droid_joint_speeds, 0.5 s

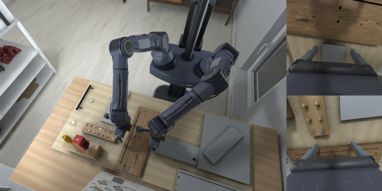R joints 10 56 11 68 -34 60 -74, 601 -240 53, 0 0 -100, -100 2 0, 110. L joints -20 75 15 45 -34 74 -49, 605 -56 76, 0 1 -100, -100 -4 0, 110. Torso joints 559. Base. Camera 860 -32 988, -48 -17 -86, -30 95 -2

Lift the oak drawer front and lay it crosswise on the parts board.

[0.00, 0.00, 0.00, 0.00, 0.00, 0.00, 0.00, 0.00, 0.03, 0.08, 0.07, -0.03, -0.08, -0.04, -0.05, 0.00, -0.001, 0.000, 0.000, 0.000]
